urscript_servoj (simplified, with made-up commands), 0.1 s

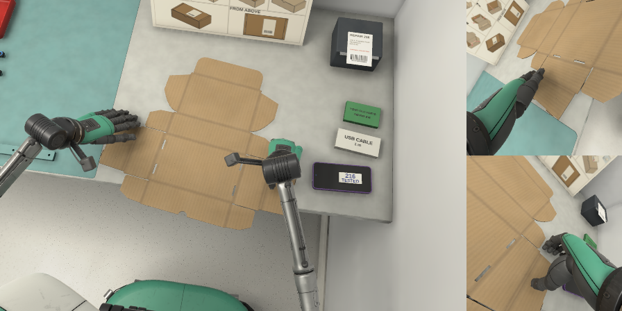R joints 17 21 -18 100 11 -82 21, 496 -219 822, -17 -7 -98, 98 -5 -17, 70, tips 15 4 125, 21 89 126, 4 89 125, -12 90 122, -27 88 109. L joints 25 39 -31 95 48 -66 -9, 492 203 810, -12 8 -99, -81 57 14, 29, tips 55 -104 75, 27 -143 97, 5 -153 102, -18 -145 97, -40 -121 88. Torso joints 306. Base. Camera 148 -140 1829, 34 2 -94, 14 -99 3
right: servoj([0.3027, 0.3725, -0.3077, 1.7534, 0.1928, -1.4395, 0.3671])
right: rq_move(69)
right: set_thumb([0.015, 0.004, 0.125])
right: set_index([0.021, 0.089, 0.126])
right: set_middle([0.004, 0.089, 0.125])
right: set_ring([-0.012, 0.090, 0.122])
right: set_little([-0.027, 0.088, 0.109])
left: servoj([0.4380, 0.6792, -0.5480, 1.6580, 0.8405, -1.1451, -0.1526])
left: rq_move(177)
left: set_thumb([0.055, -0.104, 0.075])
left: set_index([0.027, -0.143, 0.097])
left: set_middle([0.005, -0.153, 0.102])
left: set_ring([-0.018, -0.145, 0.097])
left: set_little([-0.040, -0.121, 0.088])
set_torso([0.306])
set_base([0.000, 0.000, 0.0000])

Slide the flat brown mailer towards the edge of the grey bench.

right: set_thumb([0.015, 0.003, 0.125])
right: set_little([-0.028, 0.092, 0.108])
left: servoj([0.4179, 0.6912, -0.5433, 1.6681, 0.8426, -1.1326, -0.1544])
left: rq_move(176)
left: set_index([0.027, -0.144, 0.097])
left: set_little([-0.040, -0.123, 0.085])
set_base([0.000, 0.000, -0.0002])
